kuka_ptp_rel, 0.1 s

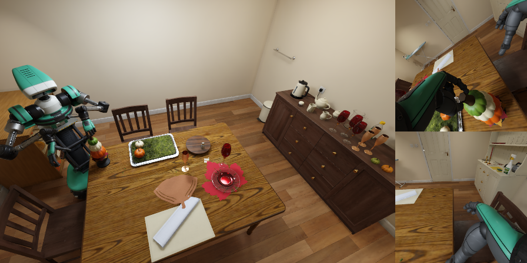R joints 61 48 -47 117 28 -98 115, 566 -210 335, 50 30 -82, 51 -86 0, 96, tips 15 -23 117, 21 117 118, 4 117 119, -13 118 115, -28 115 95. L joints 74 23 -49 98 50 -93 33, 539 22 358, 0 0 -100, -92 39 0, 3, tips 1 -32 124, 30 -56 126, 7 -44 69, -10 -41 62, -21 -41 56. Torso joints 295. Base. Camera 1799 -390 1414, -38 63 -68, 83 55 5

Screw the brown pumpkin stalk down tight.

R: PTP_REL {A1 -0.03, A2 0.04, A3 0.02, A4 -0.02, A5 0.02, A6 0.05, A7 -0.01}
L: PTP_REL {A1 0.02, A2 -0.05, A3 -0.03, A4 -0.06, A5 -0.02, A6 0.00, A7 0.00}
L: GRIP(12.5)
L: SET_thumb({thumb_x 6.1, thumb_y 3.3, thumb_z 0.0})
L: SET_index({index_x -5.2, index_y -3.3, index_z 0.7})
